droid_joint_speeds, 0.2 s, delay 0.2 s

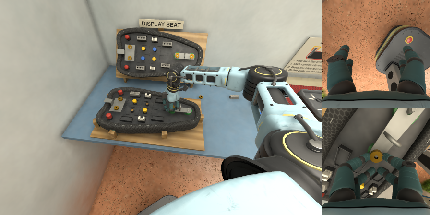R joints 74 57 -90 88 -94 74 32, 503 -299 902, 0 8 -100, -100 2 0, 22, tips 19 -19 130, 19 19 130, -19 10 128, -19 -10 128. L joints -20 27 -42 50 -162 18 -30, 64 318 485, 0 0 -100, 48 -88 0, 112, tips 19 66 131, 19 -66 131, -19 -66 131, -19 66 131. Torso joints 758. Base. Head -29 50. Camera 120 -37 1454, 56 -31 -77, -48 -88 0

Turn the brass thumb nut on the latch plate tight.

[0.01, 0.01, -0.01, 0.04, -0.20, -0.03, 2.12, 0.95, 0.000, -0.015, 0.012, 0.000, 0.026, 0.024, 0.000, 0.026, 0.024, 0.000, -0.023, 0.024, -0.01, 0.01, 0.01, 0.02, -0.01, 0.01, 0.01, 0.00, 0.000, 0.000, 0.000, 0.000, 0.000, 0.000, 0.000, 0.000, 0.000, 0.000, 0.000, 0.000, -0.002, 0.000, 0.000, 0.00, 0.00, 0.00]
